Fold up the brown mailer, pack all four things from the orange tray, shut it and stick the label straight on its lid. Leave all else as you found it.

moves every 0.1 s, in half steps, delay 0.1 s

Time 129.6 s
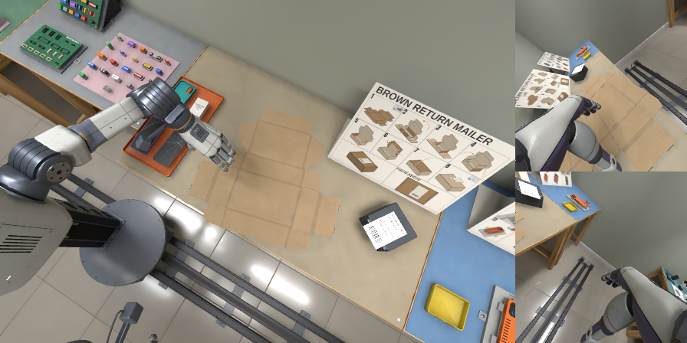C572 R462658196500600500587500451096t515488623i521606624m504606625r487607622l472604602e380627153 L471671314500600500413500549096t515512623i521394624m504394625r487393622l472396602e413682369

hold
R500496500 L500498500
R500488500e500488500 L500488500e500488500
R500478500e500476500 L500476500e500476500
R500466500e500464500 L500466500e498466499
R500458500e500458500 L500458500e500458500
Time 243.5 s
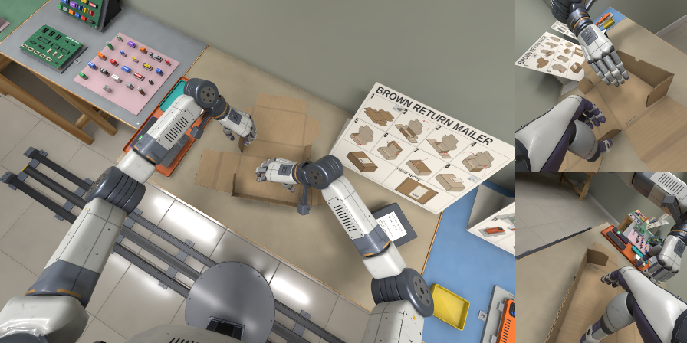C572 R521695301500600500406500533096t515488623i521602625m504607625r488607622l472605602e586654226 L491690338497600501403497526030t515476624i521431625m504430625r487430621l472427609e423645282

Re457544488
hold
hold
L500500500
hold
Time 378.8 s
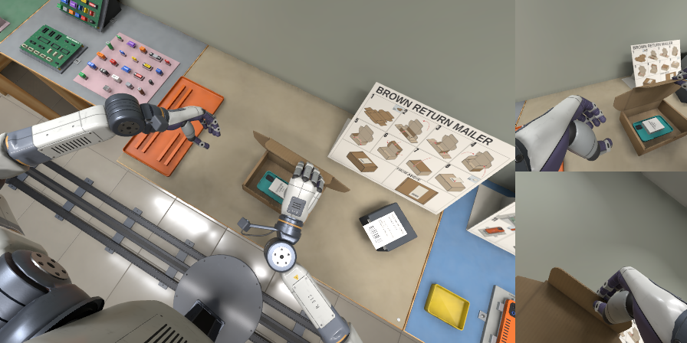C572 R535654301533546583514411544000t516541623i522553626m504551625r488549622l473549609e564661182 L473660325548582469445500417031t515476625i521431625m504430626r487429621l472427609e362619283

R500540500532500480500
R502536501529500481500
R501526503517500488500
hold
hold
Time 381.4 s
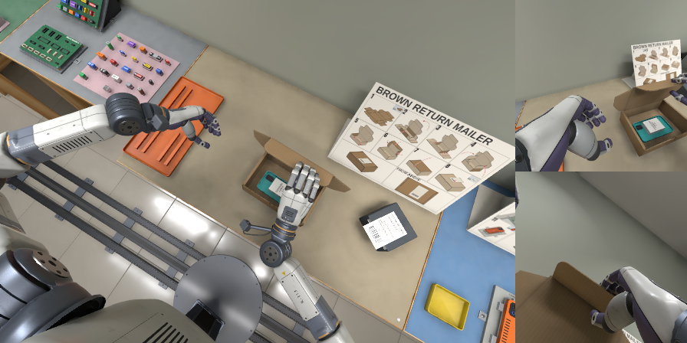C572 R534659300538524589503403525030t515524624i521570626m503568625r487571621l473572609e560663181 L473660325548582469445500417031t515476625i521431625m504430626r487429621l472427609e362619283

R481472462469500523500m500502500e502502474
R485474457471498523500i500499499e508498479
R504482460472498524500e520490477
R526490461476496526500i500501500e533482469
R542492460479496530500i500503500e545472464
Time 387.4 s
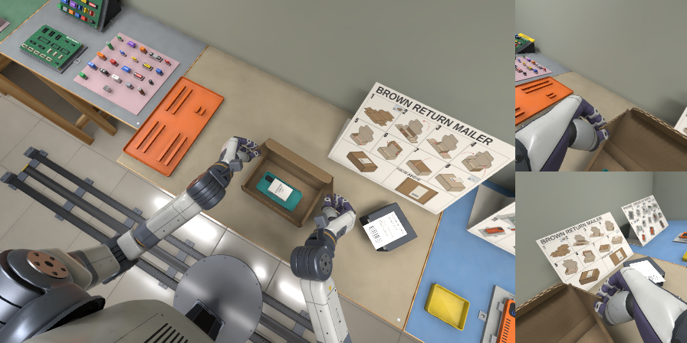C572 R558673285497562578600499504000t515541622i519553623m503553625r488551622l473553609e557667169 L505674321573562528535501406000t517460624i521447625m505448625r488453621l472450609e412675244

R480506508504520502500 L514504485500480496500t502464480r500501499e527506482
hold
hold
hold
R489506504502500501500t501515494i500493497m501493497 L509504491501500498500t500481492i499511496m499505498r500501500e498500499
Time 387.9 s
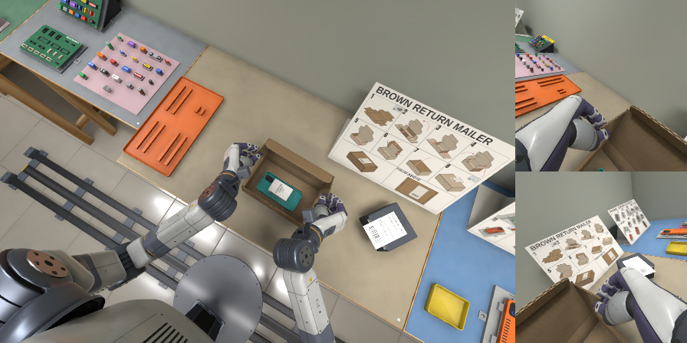C572 R556674286507560580600500491000t516541622i519553623m503552625r488551622l473553609e548671174 L506674319570561538547500412000t517459624i521447625m505448625r488453620l472450609e417677240

R482508505504502500500t499500500i500499500m500499500 L510506485502496496500t500501500i500501500m500501500r500501500e496500498
R476510504504504500500t500499500i500501500m500501500r500501500l500501500 L511508483502496496500t500502500i500498500m501498500r500498500l500498500e496500498
R476510504504504500500 L511508483502496496500t500502500m501497500r500496500l500497500e496500500
R476512504504506500500t500502499 L508508484502496496500i500499499e496500500
R479510503 L508508484500494496500e497500501
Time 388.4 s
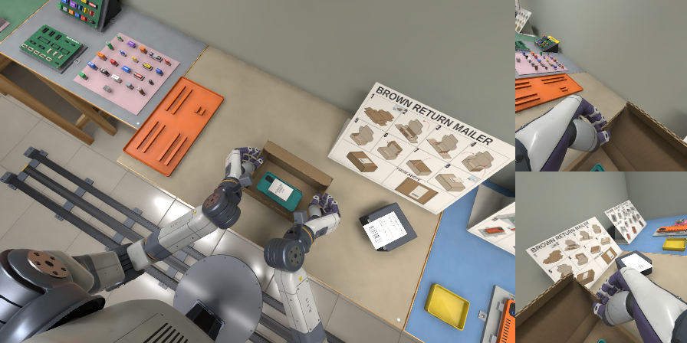C572 R552675286511557582599500487001t516539623i519556624m503554625r488552622l473554609e544672174 L507675316570558542551501414003t518462624i521443626m506445625r488450620l473448609e417677239

R486508502502502501500t499499501i501502501m501499500 L508508484499494497500e499498502
Rt499504499i501499500m501498499 L507506486501496498500i500503500e498498504
Rt500509498i501496499m501497499 L505506489501498498500i500504499e499500502
R497504501
R494512495501498498500t500505498 Li499506498
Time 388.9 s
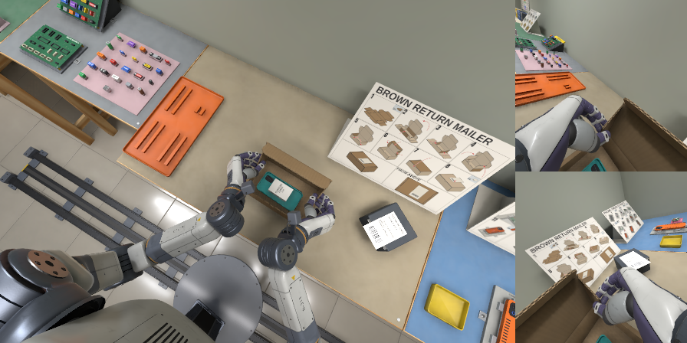C572 R550676286513555582599500484001t516540623i521558625m504554625r488552622l473554609e541673175 L508676313569555546555500417005t518462624i522440626m506444625r488449620l472447609e416676239

R488524488504498496500t500503499i500498499m500498499 L504504497i499506498
R486530482507500495500t499500500i500499500 L498512490503502499500i499506498e480496508
R485532481507500495500i500499500 L495522484506502496500e463494515
R487530485509498495500t498500500i500497500m500499500 L490528479509502495500i500506498e460494505
R491528487509498495500t499500500i500499500 L490528479509500495500e469494487
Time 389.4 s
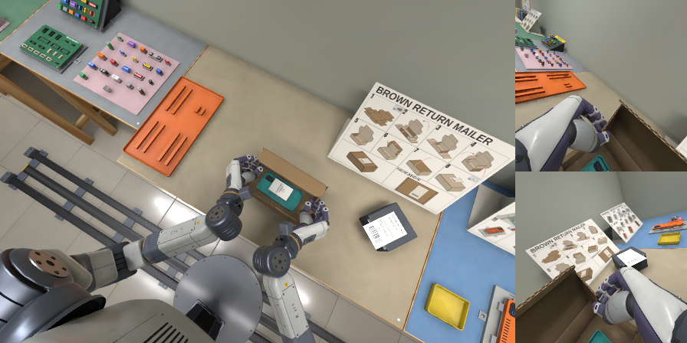C572 R547681282515550585599497484002t517539624i521559625m504554625r488552622l473554609e540674169 L507678311570553547555501417004t518463624i521443625m506444625r488449620l472447609e412676241

R493526488507500495500t499499500 L491528482507500495500e479496474
R492524489506500496500t500498500 L495528484507500495500t499499499e485498468
R495516493504500497500t499498500i500500499 L494528486506500496500e486498473
Rt499499501i500497500m500504500r500506500l500506500 L495524488506502496500e486496482
Ri500496500 L495518491
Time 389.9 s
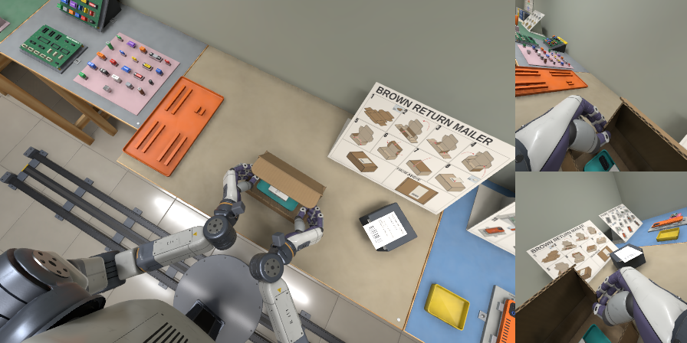C572 R546686280517545588599494484005t516537624i521560625m504553625r488552622l473554609e539674164 L504685307572546551556505417004t517463624i521444625m506444625r488449620l472447609e407675235

L499506497503500499500i500501500r500496500l500496500
Ri500499500 Lt499501501i500496501m499499500r500495501l500495500
Lr500495501l500494500
Li500497501m499499500
Lt499500500r500498501
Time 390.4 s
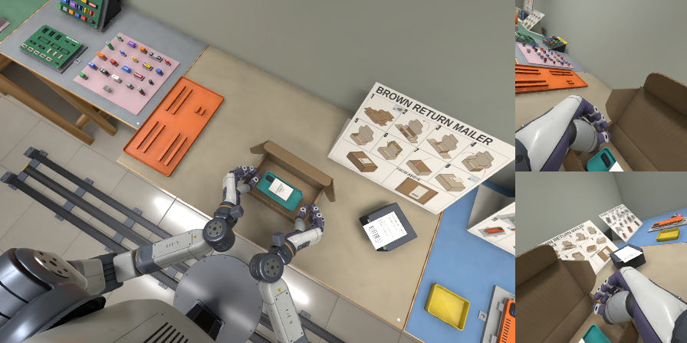C572 R546686280517545588599494484005t515537625i521556626m504557625r488558622l473560609e539674164 L504686307573545552555506417004t516463624i521444625m505444625r488444621l472442609e405675234

L500498500
L501498498m499500500
hold
hold
hold
Rt500506500i500494500m500495500r500495500l500496500 Lt500495500i500505500m500505500r500505500l500505500
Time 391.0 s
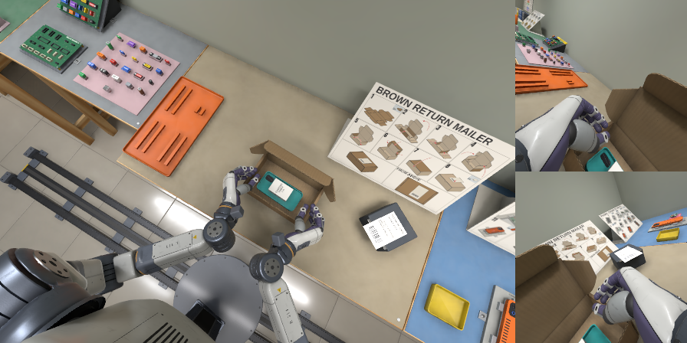C572 R546686280517545588599494484005t515537625i521556626m504557625r488558622l473560609e539674164 L504686306573545552555506417005t515463624i521443625m504443625r488443622l472441609e406675234

hold
Rm500495500r500495500l500496500 Lt500495500i500506500m500505500r500505500l500505500
Rt500506498i499495498m500498499r500497500l500496500 Lt500495498i500504498m500502499
Rt502518493i499490496m500496498 Lt502483493i499511496m501504498
Rt503521491i499488495m500495497 Lt502478491i499513495m501505498
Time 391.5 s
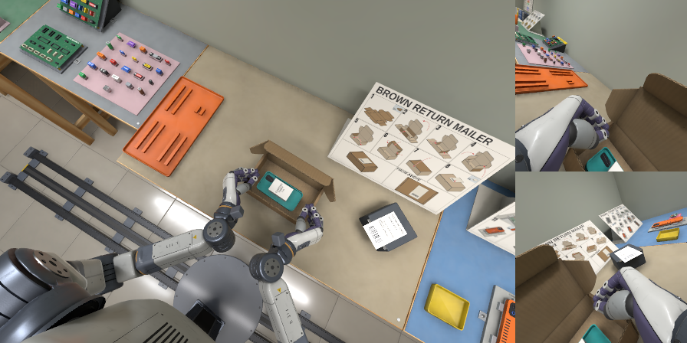C572 R546686280517545588599494484000t514542624i521552626m504552625r488552622l473554609e539674164 L504686306573545552555506417000t515458624i521448626m504449625r488448622l472446609e406675234

Rt502512496i499492497m500498499 Lt501488496i499508497m500503499
Rt501502499i499497499m501500500 Lt501499500i500503499m499500500
Rm501500500 Lt501499499
Rt501502499
Rm499500500 Lm501501500
Ri500497499 Lt500497499
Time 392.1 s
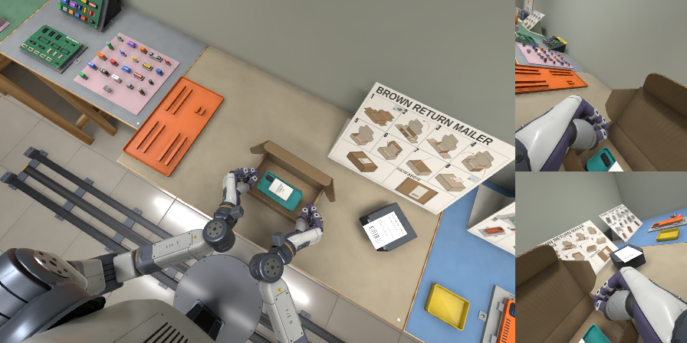C572 R546686280517545588599494484000t514543624i521552626m504552625r488551622l473553609e539674164 L504686307573545552555506417000t515457624i521448626m504450625r488449622l472447609e406675234

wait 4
R501502498502502501500 L498502499500498500500
R500504496503508499500 L495504497501492498500e504502502
R500506496503510499500 L495506497501490498500e504502504
R499502497
hold
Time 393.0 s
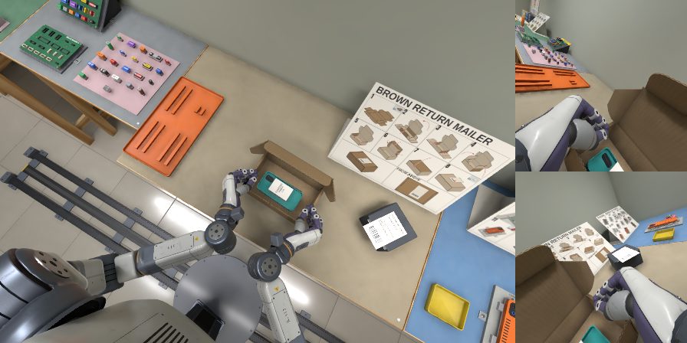C572 R546687279520544588598494480000t514543624i521552626m504552625r488551622l473553609e537675165 L503687306571544555559506419000t515458624i521448626m504450625r488449622l473447609e406675234

L500500500
hold
hold
R510490494492492503500 L488490507496508504500
R519478485487482505500t500497499i500502500m500504500r499505500l499505501 L479478512491518509500t500502500i500498500m500495500r499496500l499497500
R522470482484478505500t500487500i501512500m500509500r499511500l499512501 L475472514490522511500t500512501i501488502m500485502r499489500l498489501
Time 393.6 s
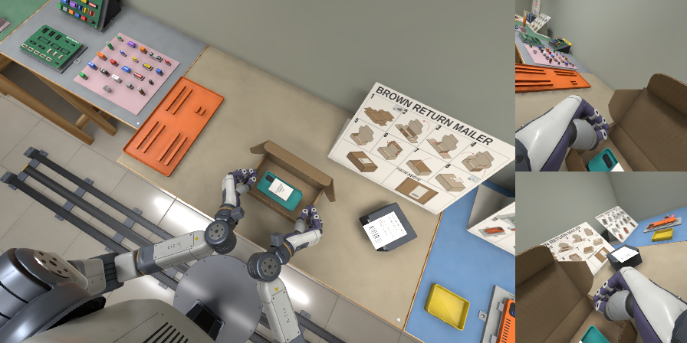C572 R546686279519546587598495481000t514543624i521552626m504552625r488551622l473553609e538674164 L502686307571546553558505418000t515458624i521448626m504450625r488449622l473447609e405674235

R522470482484478505500t500481500i501517501m500512500r500514500l500513500 L476472513489522513500t500518500i501483500m500483500r500486500l500484500
R523470485485478504500i500515500m500514501r501510499l500513499 L475472514489522513500t500516500i500486499m500487499r501490499l500488500
R524472487485476504500r500509500l501508499e565468481 L479472516490524511500m500493499r500491500l501493499
R528472494487476505500t501497500i499503499r500506500l500505500e569464487 L483472521490524511500t500503500i499497499r500494500l501495499
R531474500487476503500e569460492 L487474527493524510500
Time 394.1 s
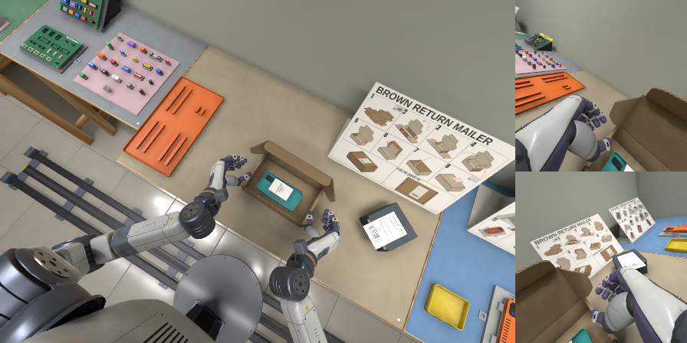C572 R552679274499558581600498502030t514524624i522569626m504568626r488567621l472570609e553668157 L496679310575557533539502408030t514476624i522431626m504431625r488433621l472431610e392669247

R533476510490474502500t501500501 L493476532494524508500l500498500
R537474516491474500500 L497474538496526509500
R538474519494474499500 L501474543498526508500
R537478520495474497500 L504476542499524506500e477448573
R525486512496484498500 L503484526498514504500e485464548
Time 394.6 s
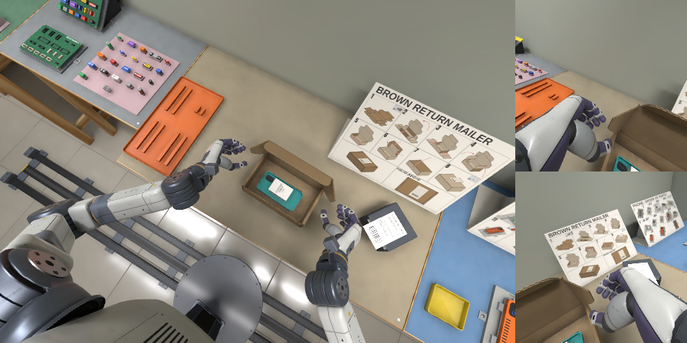C572 R560672276480565574597500526032t515523625i521570625m504570626r488571621l472572609e570657156 L495672318575565513517501401031t515476624i521430625m504430625r488429622l473427609e383658267

L500494509e495486520
hold
hold
hold
hold
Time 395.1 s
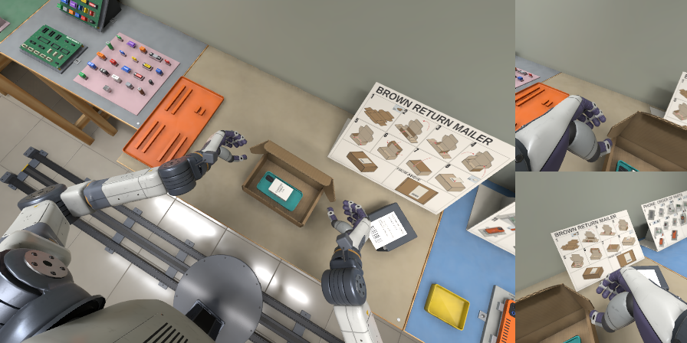C572 R563670277476566571595500532032t515524625i521570625m504570626r488571621l472572609e574653156 L495670321575566508511500401031t515476624i521430625m504430625r488429622l473427609e382653273

hold
hold
L500502500
hold
hold
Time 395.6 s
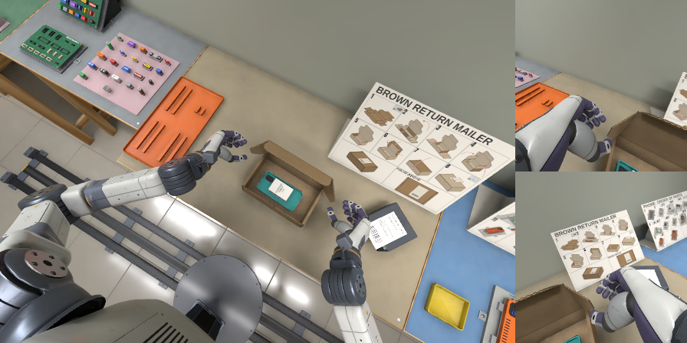C572 R563671277476566571595500532032t515524625i521570625m504570626r488571621l472572609e574654156 L495671321575566508511500401031t515476624i521430625m504430625r488429622l473427609e382654273

hold
R496504512500502500500t500506500i500495500m500494500r500495500l500495500 L514502503t500496500i500504500m500504500r500505500l500505500
R493506523502506501500 L527506504500498500500
R491510531502508501500t500506500i500495500m500494500r500495500l500495500 L534508508500496500500t500496500i500504500m500504500r500505500l500505500
R491510531500510500500t500505500i500494500m500494500r500495500l500495500 L534510508500496500500t500496500i500504500m500504500r500505500l500505500
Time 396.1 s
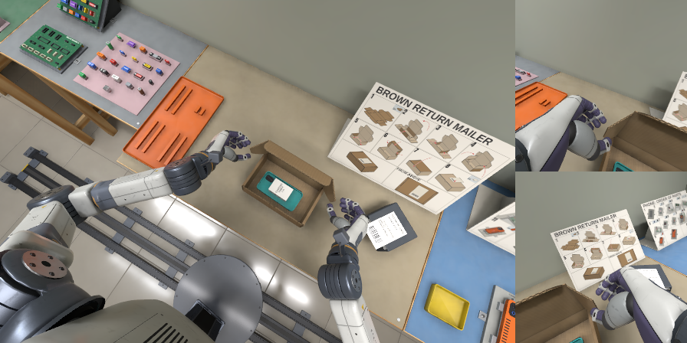C572 R562672281478566572595500530022t515529625i521566626m504564626r488566621l472568609e572655159 L499672322575566509512500401025t515473624i521434625m504434625r488434622l473432609e385656273

R492508530500510500500t500505500i500495500m500494500r500495500l500495500 L532510507i500504500m500504500r500505500l500505500
R491506527502508501500t500505500i500494500m500494500r500495500l500495500 L529508505500498500500t500497500i500504500m500505500r500505500l500505500
R494506517502506501500t500505500i500494500m500493500r500495500l500495500 L518504504500498500500t500497500i500504500m500505500r500505500l500505500
Rt500506500i500494500m500493500r500495500l500495500 Lt500496500i500504500m500505500r500505500l500505500
Rt500506499i500494499m500494499r500495500l500494500 Lt500496500i500504500m500505500r500505500l500505500
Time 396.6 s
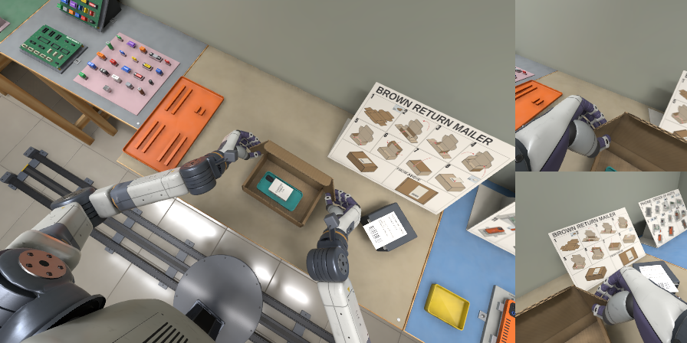C572 R560673287482565574597500523005t515536625i521557626m504555626r488558622l472560609e567661167 L505673323575566510514500401013t515468624i521440625m504441625r488442622l473440609e394661273

Rt500503500i500495500m500498499r500494500l500493500 Lt500496500i500505500m500505500r500505500l500505500
Rt500505498i500498499m501497498r500492500l500493500 Lt500496500i500505500m500505500r500505500l500505500
Rt501510496i499497498m501496497 Lt500496500i500505500m500505500
Rt501513495i499496498m501495498r500498499 Lt500496500i500505500
Rm500497498r500497499e505496503 L501502498500498500500t500499500i500501500m500501500r500504500l500504500
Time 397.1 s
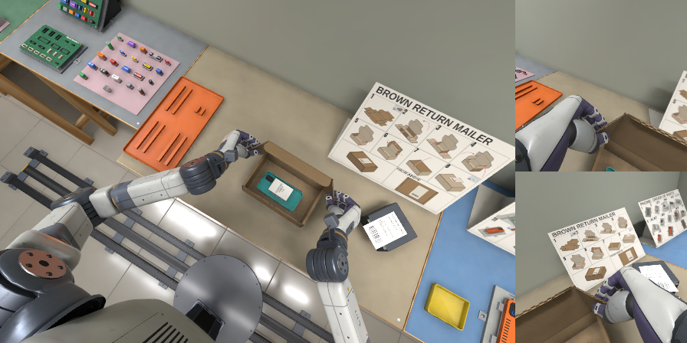C572 R560674287482565574597500523000t515538625i521552625m504552625r487551622l472551609e566661167 L505673323575566510514500401002t515463624i521446626m504447626r487449622l473447609e394661273

R495500497502510501500i500497499m500497499 L502504492501488498500t501495498i500502499m500501499
R488502496504520502500r501498499 L503504484502480496500t501490496i499504497m500502498
R482504496504524500500r501496499 L504504482501474494500t501488496i499505498m500503498r500502499
R484504497504526500500r501497499 L504504482501472494500e538532459
R483504498504526500500 L504504482503474495500i500506498r501502499
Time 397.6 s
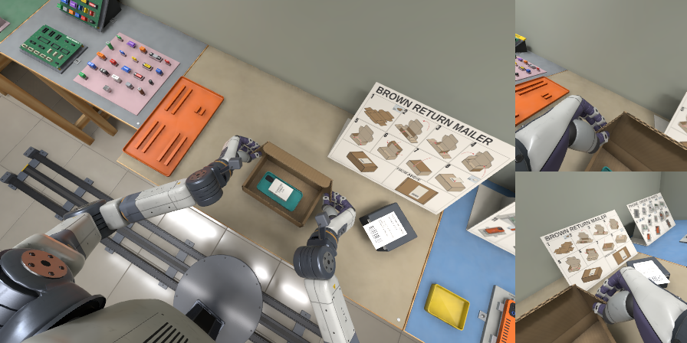C572 R558674286493563577599500510000t515538624i521553625m504552626r487551622l472550609e561664169 L506674321574563522529500404000t516462624i521446625m504448625r487451622l473450609e399666267

R482504500506526501500 L507504481503474495500t500490497
R480504499506524501500e458518522 L509504482503474495500
R479504501506524501500e459516524 L510506480503474495500
R480506504506524501500e455516527 L512506481503474495500
R480506504504522500500e458514526 L513506482503476495500i499508497r500501499
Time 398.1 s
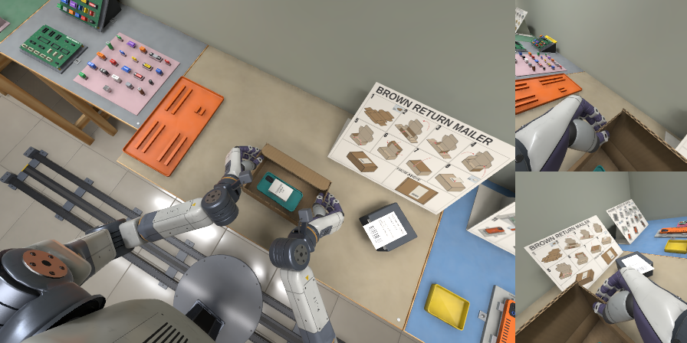C572 R554675286511559580599500487000t516539624i521554625m504552626r488550622l472550609e550670175 L507675317569559541551501414000t516461624i521445626m504448625r488452622l473450609e409673256

R487504503503514499500i500494497r500498499
L507504495498496499500
hold
hold
L504502497500502500500
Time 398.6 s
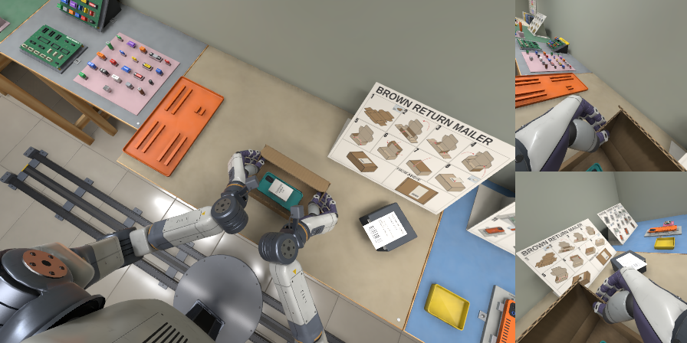C572 R552675286518557580598500478000t516539624i521554625m504552626r487549622l472550609e544672178 L508675316566557548559500419000t516461624i521444626m504448625r488452621l473450609e416675250

R496500503 Lt498492497
R492506498503498499500 L502506492501502498500
R487512496505496498500 L501510485502500496500
R486518488506496496500t500510497i499494499 L497518479504500496500
R486522484506498496500 L495524475506502496500
R484526483508498497500 L492528476507502495500
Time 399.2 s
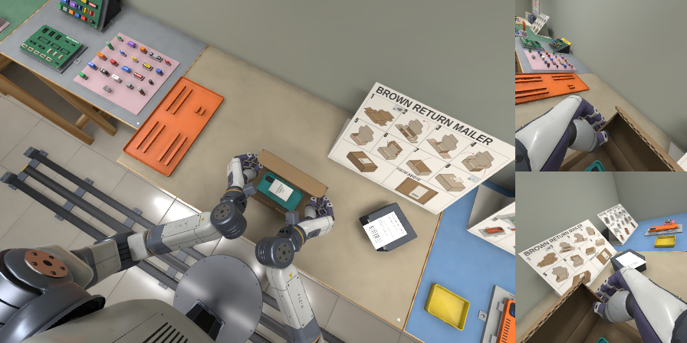C572 R550677285519554582598498479000t516539624i521555626m504553626r488548621l472550609e543672176 L507677313567554551560501420000t515461624i521444626m504447625r488452621l473450609e414675248

R485528486509498495500 L493530479507502495500
R488530488507498495500 L495530479507504495500
R490528488507498495500 L495530482507504495500e475494492
R492528489506500496500t499509497i500493497 L495532484506500496500e481496493
R493524492506500496500 L495528488506498496500e489498490
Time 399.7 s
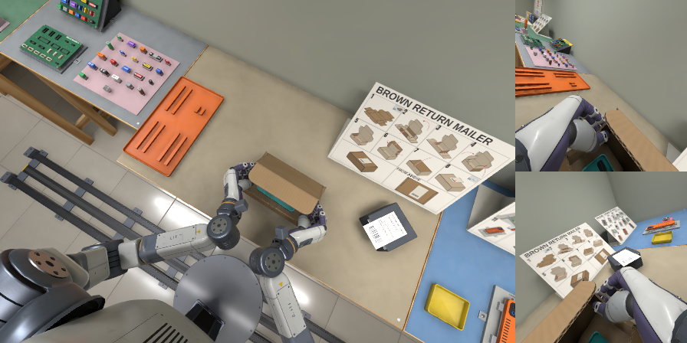C572 R548683281522546586597495478000t516540624i521556626m504553626r488548621l472550609e541673169 L504683309570546555560504420000t515461624i521444626m504447625r488452621l473450609e407675243

R496516496 L498520490
R496508498
hold
hold
hold
R499500502497490501500t500507498i499495498m500497499 L501504498499500502500t499490496i499513495
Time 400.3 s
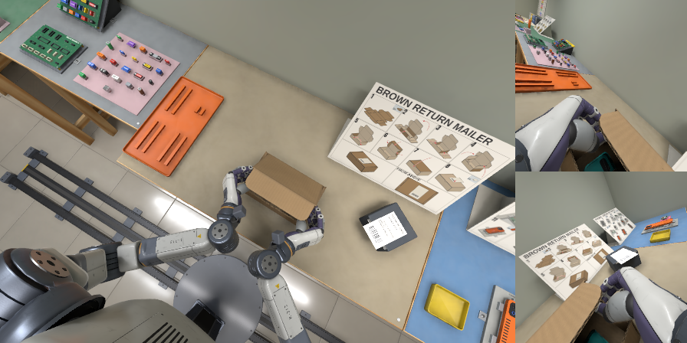C572 R547686279523544587597494477000t516540624i522555625m504553626r488548621l472550609e541674167 L503685308569543557562505421000t515461624i521444626m504447625r488452621l473450609e406674241

R500498500496482500500t500502499i500498499m500499499 L501504498497496501500t500484494i499516494m500505498r500501500
R501498498493480501500t500499500i500501500m500501500r500501500l500501500 L501504498497494501500t500483493
R502498496491478500500t500497500i500503500m500503500r500504500l500504500e543484481 L499504497497494501500
R501498494492470498500t500495500i500504500m500505500r500506500l499505500 L499504497497496501500t500483493r500502499
R502498492494464499500t500483500i500515500m500518499r500519501l500520500 L501504498
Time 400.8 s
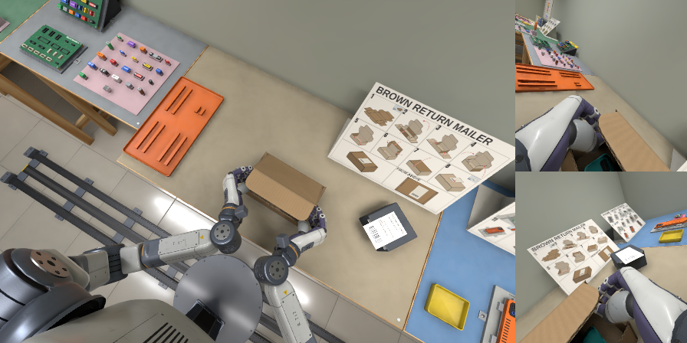C572 R547686279512548587599494490004t516538624i522559626m504555627r488549621l472552609e547671164 L503685308567544560565505424000t515460624i521445626m504448625r488453621l473450609e408675240

R503496490494462499500t500479500i500520499m500521499r500523501l500523500
R503492490494460499500t499484500i499519498r500517500l500518500e570458467
R501494489494460499500i499507500r500511500l501511499e571452473
R503494490494462499500i500499501r500507500
R506494487494462499500
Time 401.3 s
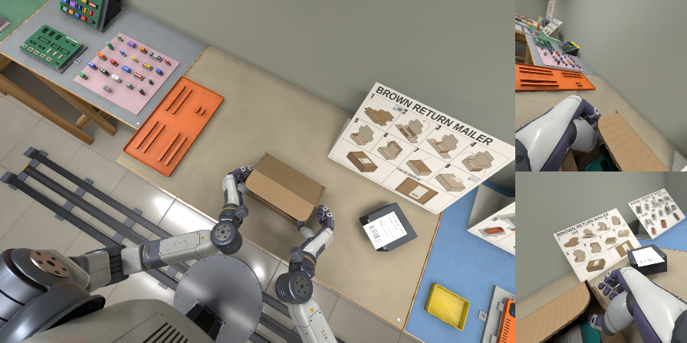C572 R546685276483553583597493524048t515516625i521581625m504577626r487574622l472577609e563662155 L503686308566544561566504425000t515460624i521446626m504448625r487453621l473450609e409675240

R509492487494462499500i500498500l500501500
R520490483494462499500
R529484481494464499500
R533478487488472492500e565418499
R527476495480480481500e557428519
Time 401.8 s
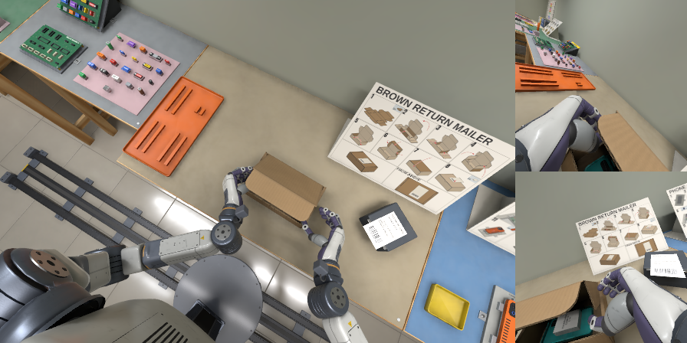C572 R549682272457557570583494555047t515515625i521578626m504578626r487578622l473580609e580646149 L503686308566544561566504425000t515460624i521446626m504448625r487453621l473450609e409675239

R522474500477484475500e548436528
R520476501477484475500
R520470501477484475500
R516464503479486474500
R500446509486486471500
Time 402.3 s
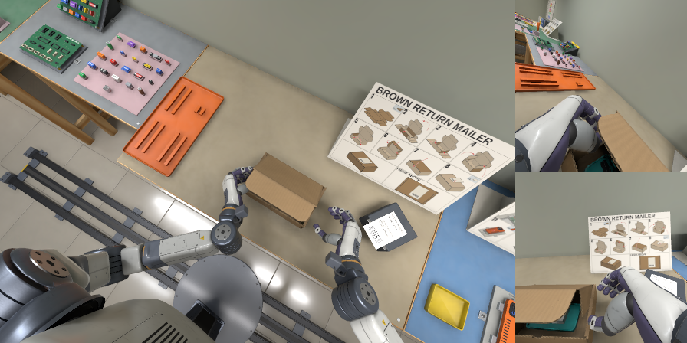C572 R555676270461577550572491569047t515515625i521578626m504578626r488579622l473580609e592629155 L503686307566544561566504425000t515461624i521446626m504448625r487453621l473450609e409675239

R483426516493484470500
R465418525499484470500e512476557
R449420535502488470500e509486576
R430452546503492470500e489514604 L502504501
R417488555503494475500e471534617
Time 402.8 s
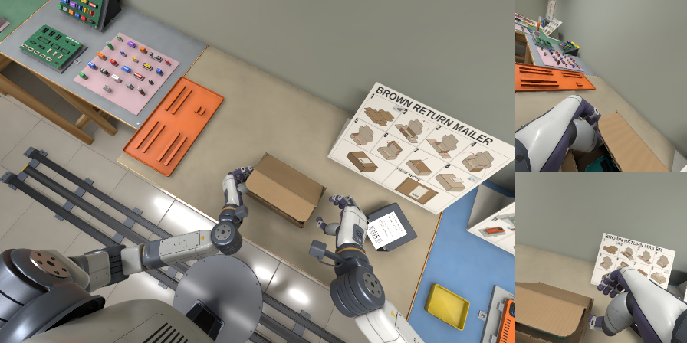C572 R550658275478589541558478578047t515515625i521578626m504578626r488579622l473580609e596622169 L503686307566544561566504425000t515461624i521446626m504448625r487453621l473450609e409675240

R410510560502496479500e455544623
R414514556503498481500e448538615
R445510535502500487500
R480504513
hold
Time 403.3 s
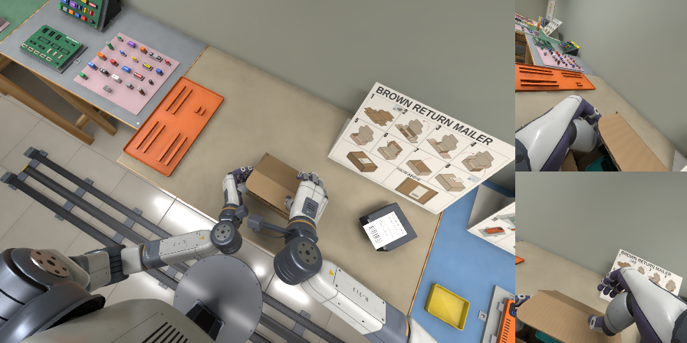C572 R530658289494590542550466580047t515515625i521578626m504578626r488579622l473580609e586630196 L503686308566544561566504425000t515461624i521446626m504448625r487453621l473450609e409675239

hold
hold
R497516496
R497530492498500499500
R498538490
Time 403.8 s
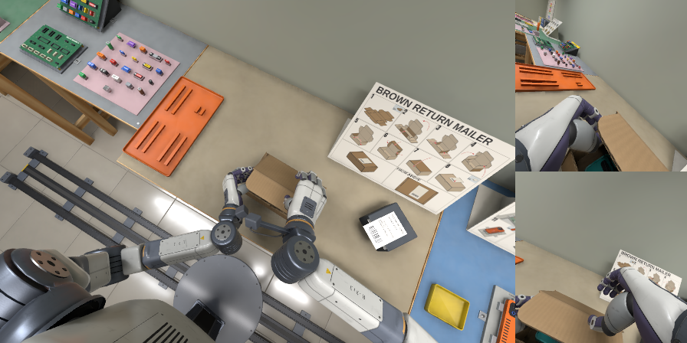C572 R530659288494590542550466580047t515515625i521578626m504578626r488579622l473580609e586631196 L503686307566544561566504425000t515461624i521446626m504448625r487453621l473450609e409675240

R498534490
R499522493501500498500
R499510497
hold
hold
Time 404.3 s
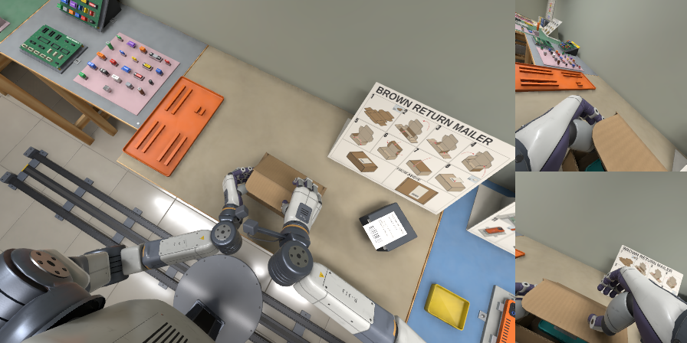C572 R529666286496591542550465580046t515517624i521578626m504578626r488579622l473580609e585635194 L503686307566545560566504425000t514461624i521446626m504448625r487453621l473450609e409675240

L500500500500510504500t501487495i499511495m501504498
L498498499499522506500t500496499i500504499m500501500r500501500
Rt500498500 L494498499497526505500t500501500i500499500m500499500r500499500l500499500
L492498498497526505500t500503500i500497500m500497500r500496500l500496500
R500500500500500500500 L491498496499530506500t500504499i500496499m500495499r500494500l499495500
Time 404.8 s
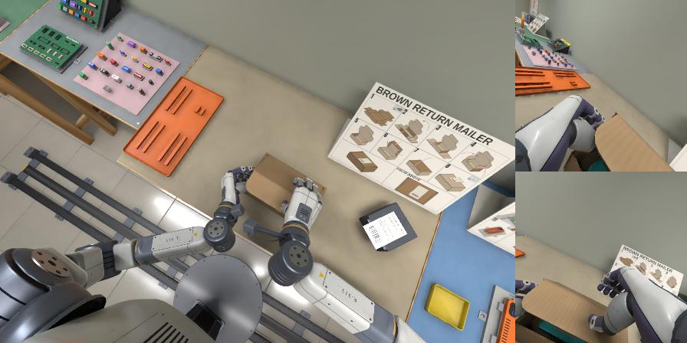C572 R529666286496591542550466580047t515516624i521578626m504578626r488579622l473580609e585635194 L503686307572547552556506417002t514463624i521445626m504447626r487453621l473450609e402674243

L487498494499536506500t500516499i500484499m500482500r499482501l500480500e432464551
L487496494499538506500t500523500i500478499m500478500r499477501l500474500e431456559
R499502502t499498500 L489494495499538506500t500516501i500483500r501483500
L491494496497538505500i500493500m500492500r501489500l500489499
L490494497497538505500r501492500
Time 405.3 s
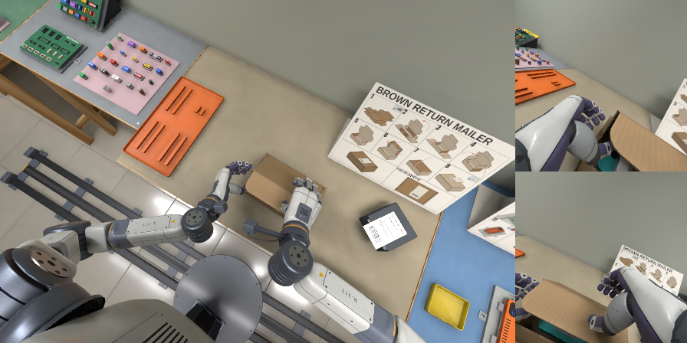C572 R529666286496591542550466580047t515516624i521578626m504578626r488579622l473580609e585635194 L500685305581552528528508404045t514484624i521423625m504425625r487429622l473423609e387664255

L487494500497538505500t501499500
L483492503497538505500
L474488512497538505500
L471486519498538508500e457404577
L479488525501534516500e477406582
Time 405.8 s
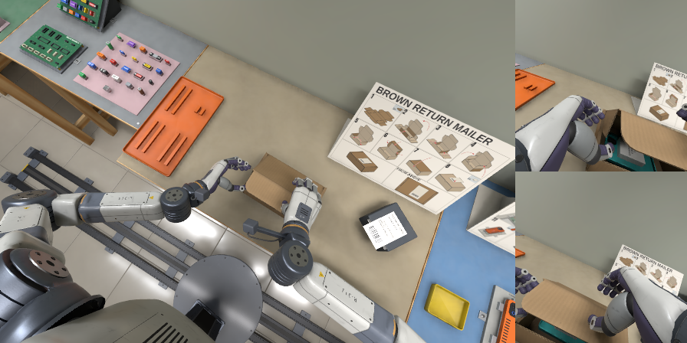C572 R529666286495591542550466580047t515516624i521578626m504578626r488579622l473580609e585635194 L496683304583556498493506400047t515484624i521422625m504423626r488422622l472420609e373648272

L492492530504526524500e500420578
L498492530506522528500
L498494530509522531500
Rt500499500 L497494530509524531500
L499494529507524530500
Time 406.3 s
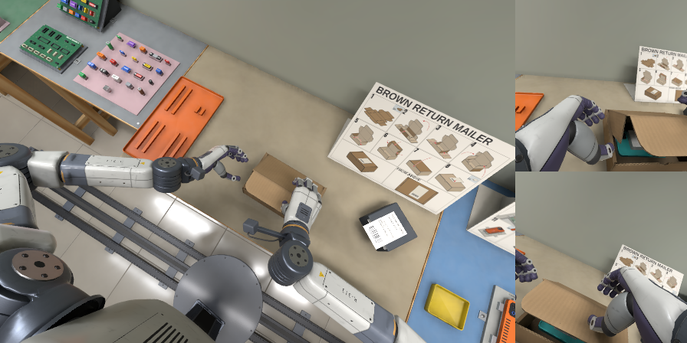C572 R529666286495591542550466580047t515515624i521578626m504578626r488579622l473580609e585635194 L493681310567572481467505406047t515484624i521422625m504423626r488422622l472420609e373627291

L502494528508526529500
Rt500499500 L507496530509528527500
L512496530510528525500
L519496529512530521500
L525498530514532516500
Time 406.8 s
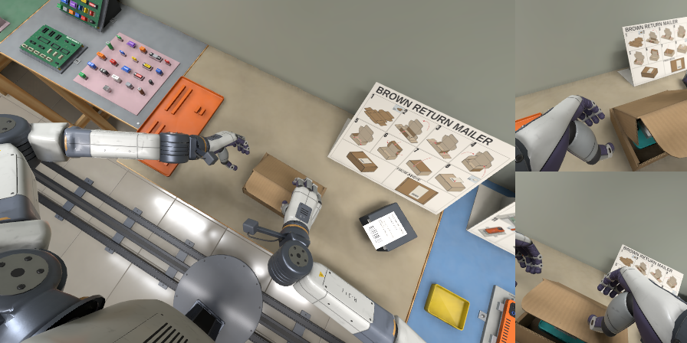C572 R529666286496591542550466580047t515516624i521578626m504578626r488579622l473580609e585635194 L493681318541588475445502416047t515484624i521422625m504423626r488422622l472420609e379618301

L527500531515534514500
L530498530516534512500
L530498530514534512500
L531500528514534512500
Rt500500501 L531500528514536512500
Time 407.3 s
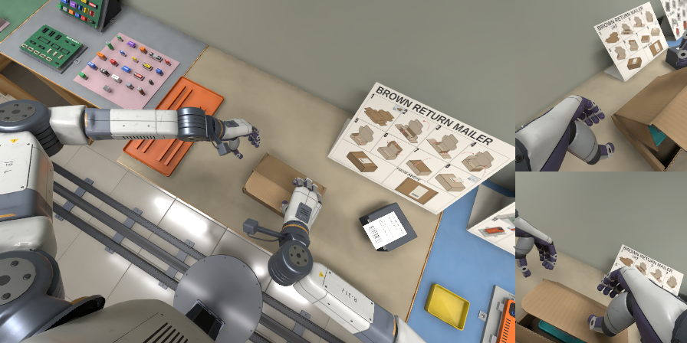C572 R529666286496591542550466580047t515515624i521578626m504578626r488579622l473580609e585635194 L500680326522595478422503437047t515484624i521422625m504423626r488422622l472420609e390617308

L533502523515536510500
L537504520516534508500
L539506515516534508500
L539508511517534506500
Rt500499499 L544510506518536504500
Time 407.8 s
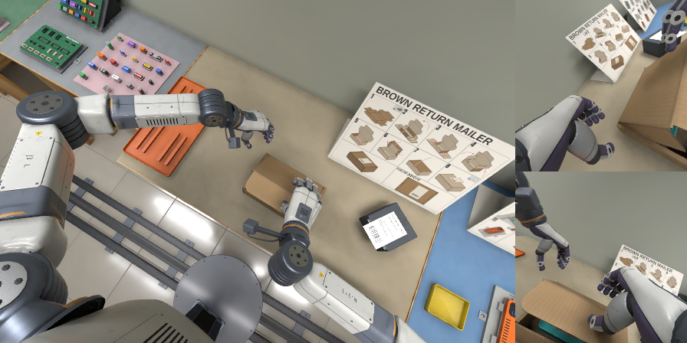C572 R529666286496591542550466580047t515516625i521578626m504578626r488579622l473580609e585634194 L508681332507599486406502465047t515484624i521422625m504423626r488422622l472420609e403617313

L545512500518536504500
L549514495519536503500
L550514493517534502500e555506507
L549516491517534502500e555506505
Rt499500500 L550516489518534500500e553508502
